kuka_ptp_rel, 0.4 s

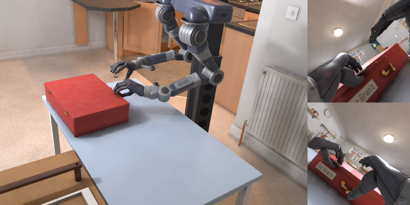R joints 5 -30 -14 111 99 -33 -108, 382 -1 126, 63 51 -58, 45 37 82, 96, tips 15 -12 123, 21 106 124, 4 106 125, -13 107 122, -28 105 102. L joints 20 -34 -8 108 115 -35 -124, 413 126 103, 79 -26 -56, -53 18 -83, 16, tips 15 -30 125, 21 -61 125, 4 -61 125, -12 -61 121, -27 -63 109. Torso joints 585. Base. Camera 639 1438 776, -27 -84 -48, -96 27 6

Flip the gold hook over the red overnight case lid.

R: PTP_REL {A1 3.50, A2 2.88, A3 -2.41, A4 -6.53, A5 7.06, A6 -2.26, A7 -8.31}
L: PTP_REL {A1 0.18, A2 0.06, A3 -0.08, A4 -0.31, A5 0.17, A6 -0.20, A7 -0.30}
L: GRIP(22.3)
L: SET_thumb({thumb_x 0.0, thumb_y 4.4, thumb_z -1.0})
L: SET_index({index_x 0.0, index_y -4.2, index_z 0.0})
L: SET_middle({middle_x 0.0, middle_y -5.3, middle_z 0.1})
L: SET_ring({ring_x 0.0, ring_y -5.2, ring_z 0.1})
L: SET_little({little_x 0.1, little_y -5.0, little_z 0.0})
